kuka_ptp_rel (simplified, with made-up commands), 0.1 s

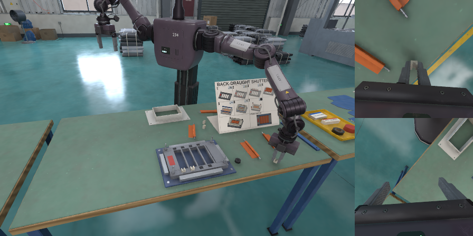R joints 5 136 23 126 -77 52 140, 344 -293 1213, 0 0 -100, 0 100 0, 110. L joints 75 80 -114 49 -57 22 55, 316 712 830, 0 0 -100, 19 98 0, 15. Torso joints 770. Base. Camera 1105 599 1449, -74 -41 -54, -50 87 3

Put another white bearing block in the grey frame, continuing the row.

L: PTP_REL {A1 1.15, A2 -0.26, A3 1.74, A4 2.15, A5 -2.06, A6 -2.46, A7 4.78}
L: GRIP(0.1)
